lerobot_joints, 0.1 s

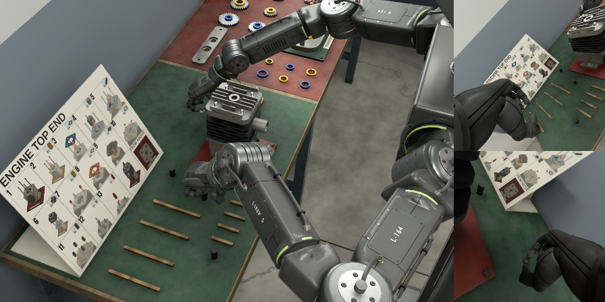R joints 76 26 -106 55 89 -27 4, 672 -153 842, 1 -1 -100, 87 49 0, 5, tips 14 26 90, 16 48 92, 6 37 55, -9 34 49, -18 34 45. L joints 121 83 -117 128 75 -59 35, 453 290 1071, 0 0 -100, -97 26 0, 11, tips 14 -23 91, 14 -56 92, 5 -36 62, -8 -34 55, -18 -33 50. Torso joints 761. Base. Camera 150 930 1954, 26 -63 -73, -92 -38 1
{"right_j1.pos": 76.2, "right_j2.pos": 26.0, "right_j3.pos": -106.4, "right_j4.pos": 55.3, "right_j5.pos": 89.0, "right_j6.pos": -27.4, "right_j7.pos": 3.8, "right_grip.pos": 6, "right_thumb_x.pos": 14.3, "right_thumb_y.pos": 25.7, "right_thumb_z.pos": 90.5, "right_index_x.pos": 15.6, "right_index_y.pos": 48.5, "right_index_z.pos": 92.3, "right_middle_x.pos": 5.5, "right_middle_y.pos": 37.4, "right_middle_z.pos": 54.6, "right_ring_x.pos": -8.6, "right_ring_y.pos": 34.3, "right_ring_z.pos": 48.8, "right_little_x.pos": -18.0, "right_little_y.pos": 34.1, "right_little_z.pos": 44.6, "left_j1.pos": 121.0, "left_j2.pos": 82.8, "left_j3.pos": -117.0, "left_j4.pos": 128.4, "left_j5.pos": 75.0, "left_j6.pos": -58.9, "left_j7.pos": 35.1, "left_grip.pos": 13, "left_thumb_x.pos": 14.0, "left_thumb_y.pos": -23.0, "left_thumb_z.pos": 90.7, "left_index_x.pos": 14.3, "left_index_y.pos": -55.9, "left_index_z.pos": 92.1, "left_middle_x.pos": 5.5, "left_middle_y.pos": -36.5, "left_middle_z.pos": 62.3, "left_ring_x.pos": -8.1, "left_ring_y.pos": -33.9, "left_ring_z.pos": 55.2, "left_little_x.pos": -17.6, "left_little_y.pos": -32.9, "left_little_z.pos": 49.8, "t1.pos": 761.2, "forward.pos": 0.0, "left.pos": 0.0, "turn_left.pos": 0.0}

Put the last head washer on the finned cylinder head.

{"right_j1.pos": 87.1, "right_j2.pos": 35.3, "right_j3.pos": -111.9, "right_j4.pos": 76.4, "right_j5.pos": 78.2, "right_j6.pos": -32.9, "right_j7.pos": 24.5, "right_grip.pos": 1, "right_thumb_x.pos": 14.6, "right_thumb_y.pos": 30.6, "right_thumb_z.pos": 88.4, "right_index_x.pos": 16.3, "right_index_y.pos": 43.9, "right_index_z.pos": 90.1, "right_middle_x.pos": 5.5, "right_middle_y.pos": 37.5, "right_middle_z.pos": 54.6, "right_ring_x.pos": -8.8, "right_ring_y.pos": 34.5, "right_ring_z.pos": 48.7, "right_little_x.pos": -17.6, "right_little_y.pos": 34.2, "right_little_z.pos": 44.5, "left_j1.pos": 121.0, "left_j2.pos": 82.8, "left_j3.pos": -117.0, "left_j4.pos": 128.4, "left_j5.pos": 75.0, "left_j6.pos": -58.8, "left_j7.pos": 35.2, "left_grip.pos": 13, "left_thumb_x.pos": 13.9, "left_thumb_y.pos": -22.8, "left_thumb_z.pos": 90.6, "left_index_x.pos": 14.3, "left_index_y.pos": -55.9, "left_index_z.pos": 92.1, "left_middle_x.pos": 5.5, "left_middle_y.pos": -36.4, "left_middle_z.pos": 61.7, "left_ring_x.pos": -8.2, "left_ring_y.pos": -34.0, "left_ring_z.pos": 55.2, "left_little_x.pos": -17.4, "left_little_y.pos": -32.9, "left_little_z.pos": 49.8, "t1.pos": 761.5, "forward.pos": 0.2, "left.pos": 0.0, "turn_left.pos": 0.0}
